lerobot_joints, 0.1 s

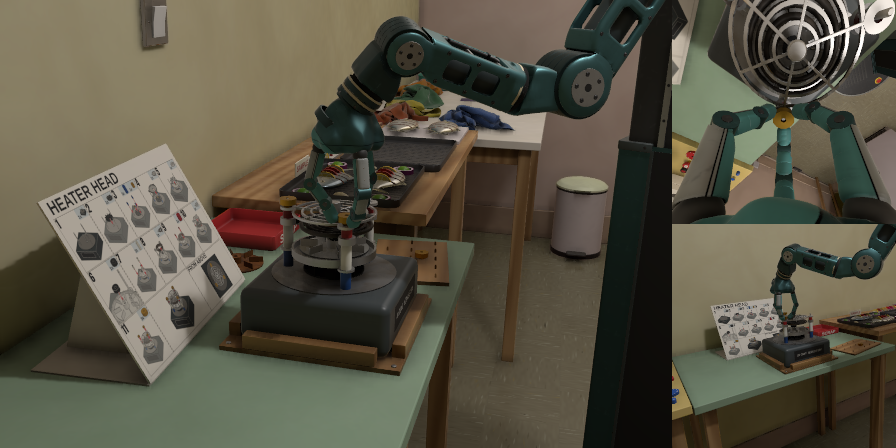R joints 35 26 84 -16 -73 -156, 474 -311 205, 0 0 -100, -51 86 0, 23, tips 0 -20 153, 17 10 153, -17 10 153. Torso joints 839. Base. Camera 1310 316 517, -75 -58 -30, -61 79 1
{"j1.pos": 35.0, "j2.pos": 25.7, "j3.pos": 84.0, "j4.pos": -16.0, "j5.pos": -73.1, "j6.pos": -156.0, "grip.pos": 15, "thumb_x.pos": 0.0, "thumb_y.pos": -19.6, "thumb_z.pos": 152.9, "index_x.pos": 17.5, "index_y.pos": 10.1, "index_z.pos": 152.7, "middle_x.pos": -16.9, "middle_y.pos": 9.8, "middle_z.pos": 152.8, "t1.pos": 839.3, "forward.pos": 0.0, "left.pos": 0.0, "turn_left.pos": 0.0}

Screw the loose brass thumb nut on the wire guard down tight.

{"j1.pos": 31.7, "j2.pos": 29.4, "j3.pos": 77.5, "j4.pos": -32.0, "j5.pos": -82.6, "j6.pos": -127.6, "grip.pos": 4, "thumb_x.pos": 0.0, "thumb_y.pos": -11.6, "thumb_z.pos": 148.9, "index_x.pos": 6.5, "index_y.pos": 4.1, "index_z.pos": 146.7, "middle_x.pos": -3.9, "middle_y.pos": 2.8, "middle_z.pos": 146.8, "t1.pos": 839.3, "forward.pos": 0.0, "left.pos": 0.0, "turn_left.pos": 0.0}
